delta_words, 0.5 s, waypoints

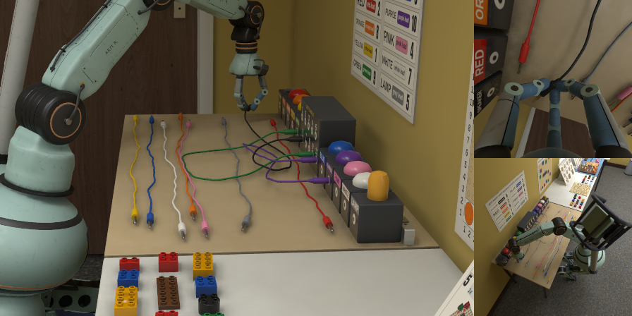R 36 503 2120, 3 100 0, -100 3 0, 8, tips 0 -15 146, 9 8 144, -5 7 142. Base. Camera 1292, 0 29 96, 100 -1 0

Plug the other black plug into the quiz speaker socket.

R up 23 away 21 tipaway 1 cw 22 tipleft 1 close 2t501526483i487479486m504485493 B500500500
